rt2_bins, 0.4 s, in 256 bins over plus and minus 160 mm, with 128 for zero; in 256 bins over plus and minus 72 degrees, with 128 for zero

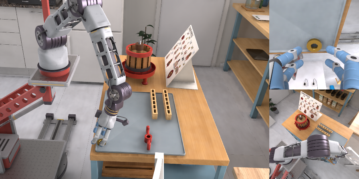R 523 -437 40, -34 -1 -94, 1 -100 1, 55, tips 18 -36 147, 18 36 146, -18 35 146, -18 -36 147. Base. Camera 645 -1350 859, 2 85 -53, 100 1 5

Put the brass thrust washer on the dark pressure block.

0 128 129 120 128 128 128 214 128 139 128 128 118 128 128 117 128 128 140 128 128 128 128
